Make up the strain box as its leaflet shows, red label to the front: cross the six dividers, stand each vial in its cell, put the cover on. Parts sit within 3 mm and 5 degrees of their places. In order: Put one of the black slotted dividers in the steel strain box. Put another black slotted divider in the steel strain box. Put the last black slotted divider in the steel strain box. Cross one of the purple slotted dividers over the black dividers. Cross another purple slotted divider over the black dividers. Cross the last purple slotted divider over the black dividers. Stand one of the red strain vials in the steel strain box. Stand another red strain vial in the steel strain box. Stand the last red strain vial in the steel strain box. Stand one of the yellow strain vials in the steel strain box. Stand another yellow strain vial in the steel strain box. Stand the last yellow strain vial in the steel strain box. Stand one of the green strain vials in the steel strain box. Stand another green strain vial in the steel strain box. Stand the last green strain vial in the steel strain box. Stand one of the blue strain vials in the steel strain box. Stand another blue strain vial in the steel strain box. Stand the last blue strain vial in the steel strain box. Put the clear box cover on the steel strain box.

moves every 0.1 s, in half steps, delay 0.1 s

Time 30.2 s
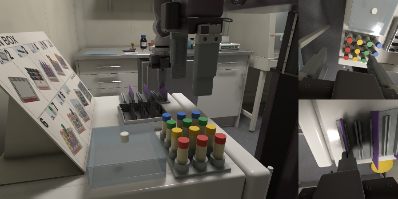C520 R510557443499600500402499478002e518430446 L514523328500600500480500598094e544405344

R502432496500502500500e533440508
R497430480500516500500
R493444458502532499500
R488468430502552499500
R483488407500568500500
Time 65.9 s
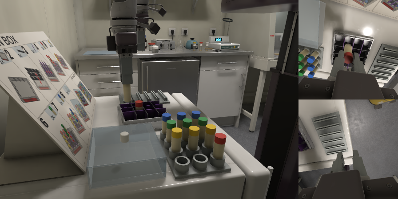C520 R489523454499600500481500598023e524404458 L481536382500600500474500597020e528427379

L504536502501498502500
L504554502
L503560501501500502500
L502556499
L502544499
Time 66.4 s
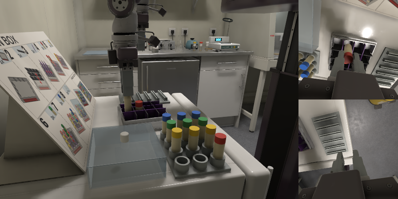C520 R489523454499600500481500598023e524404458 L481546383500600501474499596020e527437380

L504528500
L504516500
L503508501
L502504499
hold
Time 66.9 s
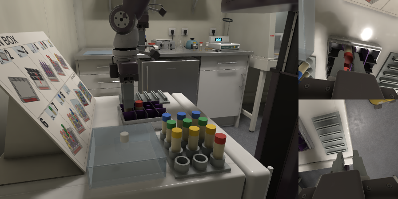C520 R489522454499600500481500598023e524404458 L481554383500600501474499597020e526444380

hold
L502500499500500500510
hold
hold
hold
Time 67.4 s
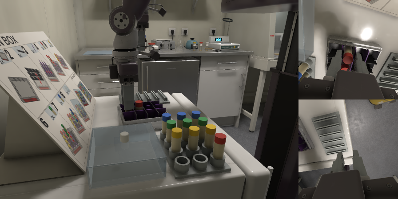C520 R489523454499600500481500598023e524404458 L481555383500600501474499597030e526445380

L503488501
L503470501
L507458496500504500500
L515458486500512500500
L532468469500528500500
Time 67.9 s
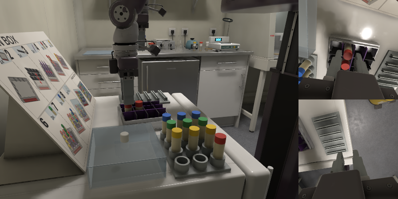C520 R489523454499600500481500598023e524404458 L482550383500600501475499597030e526439379

L557484447500550500500
L579494426500570500500
L592498413500582500500
L601498408500588500500
L603500407497590499500
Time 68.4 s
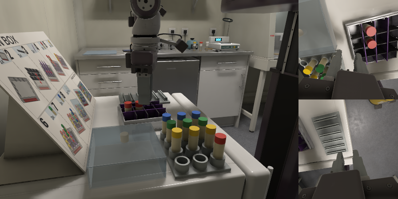C520 R489523454499600500481500598023e524404458 L500546365499600501532499595030e531425365

L602500405497590499500
L602498405497590499500
L596498411499586498500
L586500422499578498500
L567506441500558500500
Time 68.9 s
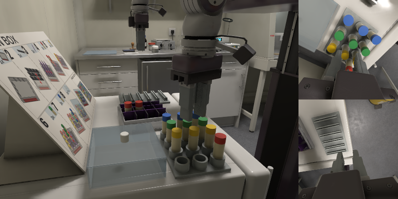C520 R489522454499600500481500598023e524404458 L525546341499600500590500543030e540421345

L541514463500536500500
L520516483500518500500
hold
hold
hold
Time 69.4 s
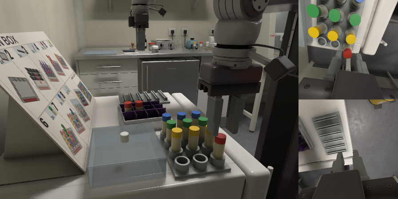C520 R489523454499600500481500598023e524404458 L533549333500600500598501520030e542423339

hold
L502498499
L502500499
L502508499
L502518499
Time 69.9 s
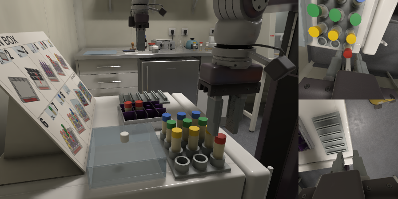C520 R489522454499600500481500598023e524404458 L533549333500600500598500520030e542424338

L502520499
Re498502501 L503516501e505520504
L500508500
L501502502500502500486
hold
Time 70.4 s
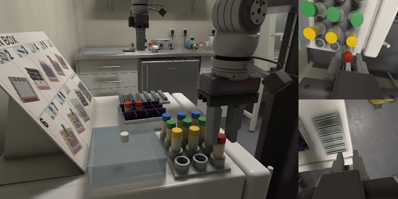C520 R489522454499600500481500598023e524404458 L533553333500600500598500520030e542428338

hold
L503500501
L503498501
L503482501
L500462500
L500434500
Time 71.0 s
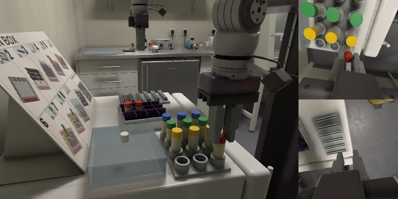C520 R489523454499600500481500598023e524404458 L533552333500600500598500520020e542426339

L498416504
L486424516500498500500
L467448530
L441474550501498497500
L419492568
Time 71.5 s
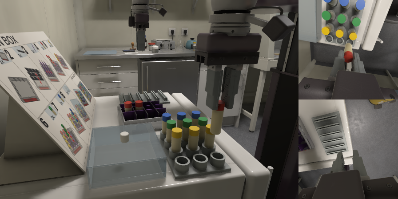C520 R489522454499600500481500598023e524404458 L528534337499600499598501521020e543410347

L404502581500496500500
L396502587501496502500
L397502588503496501500
L397502588503496501500
L400502586
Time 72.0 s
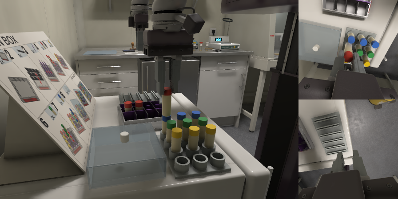C520 R489522454499600500481500598023e524404458 L502535359501600499597499524020e533417366

L408502579501498502500
L432502558
L457502538502498503500
L481502519
L496504505
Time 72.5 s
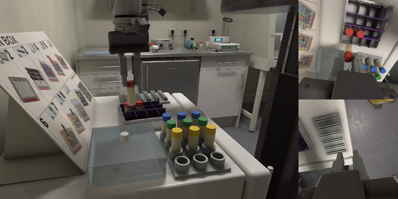C520 R489523454499600500481500598023e524404458 L483535375501600500597499526020e528426375

hold
hold
hold
L503516501
L503536501
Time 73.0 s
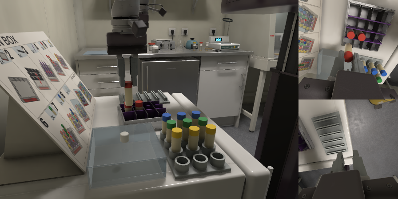C520 R489523454499600500481500598023e524404458 L483536375500600500597500526020e528427375

L504554500
L502560499
L504556500
L503544501
L503528501
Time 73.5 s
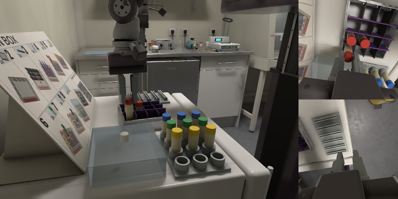C520 R489523454499600500481500598023e524404458 L483551375501600500597499526020e527440375

L502516499
L502506499
L502504499
hold
hold
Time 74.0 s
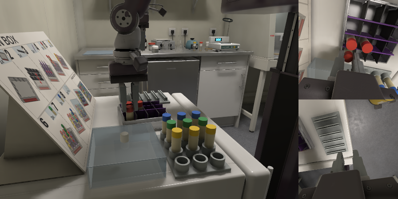C520 R489522454499600500481500598023e524404458 L483554375500600500597500526020e527443375

L502504499500500500510
hold
hold
L503496501
L503494501
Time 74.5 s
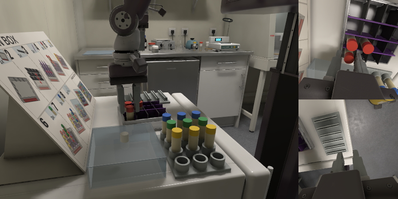C520 R489523454499600500481500598023e524404458 L483555375500600500597499526030e527443375

L503482501
L503468498
L506458494
L514458484
L529472466
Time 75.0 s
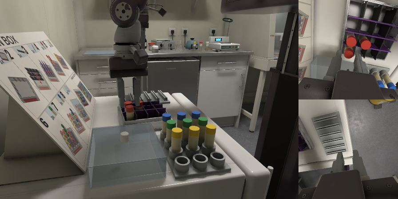C520 R489523454499600500481500598023e524404458 L484548374500600500597500526030e527435374

L545488447499502498500
L561498423500504500500
L572498410500506500500
L577498404
L576498405500504500500
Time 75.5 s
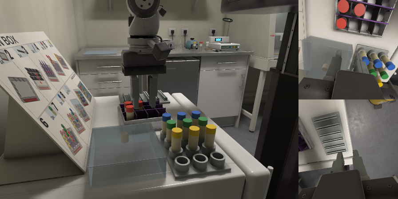C520 R489523454499600500481500598023e524404458 L498546356500600500597500523030e531427360

L568500416498504501500
L556502431497504499500
L537508457
L519514477
L509512492
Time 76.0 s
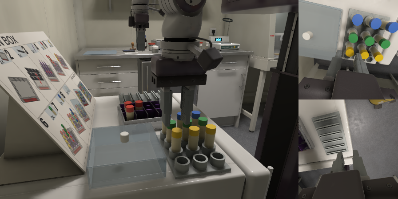C520 R489522454499600500481500598023e524404458 L511547338499600500598501520030e536426348

hold
hold
hold
hold
hold
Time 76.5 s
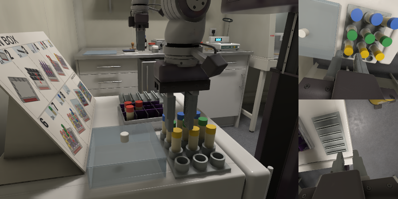C520 R489522454499600500481500598023e524404458 L512548337500600499598500520030e536427347

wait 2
L499510503
L500520504501502502500
L502522503
L503518501
L500510500
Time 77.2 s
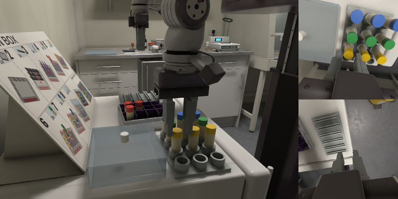C520 R489522454499600500481500598023e524404458 L512552338499600500598501520030e535431347

L501504502500500500486
hold
hold
hold
hold
